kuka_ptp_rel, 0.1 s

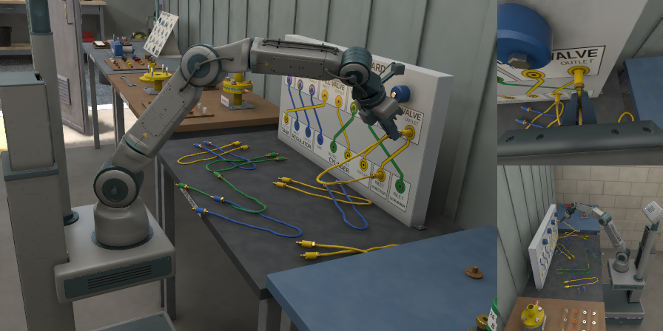R joints 24 30 -18 63 36 58 -46, 668 -332 246, 64 -3 -77, -5 -100 -1, 5. Torso joints 330. Base. Camera -191 -1175 604, 44 82 -37, 89 -46 4

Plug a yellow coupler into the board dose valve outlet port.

GRIP(0.0)
